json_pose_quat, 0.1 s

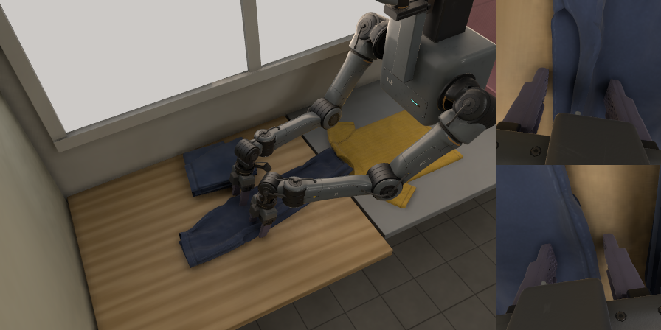R 663 -120 18, 27 8 -96, 3 -100 -7, 52. L 660 30 18, 27 -5 -96, 3 -100 6, 62. Base. Camera 979 932 1355, -22 -65 -73, -91 41 -9
{"right": {"position": [0.663, -0.120, 0.018], "rotation": [0.037, -0.990, -0.010, -0.138], "gripper": 0.052}, "left": {"position": [0.660, 0.030, 0.018], "rotation": [0.028, 0.990, 0.021, 0.138], "gripper": 0.062}, "base": [0.000, 0.000, 0.000]}

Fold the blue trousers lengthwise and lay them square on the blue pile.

{"right": {"position": [0.663, -0.120, 0.015]}, "left": {"position": [0.660, 0.030, 0.015]}}
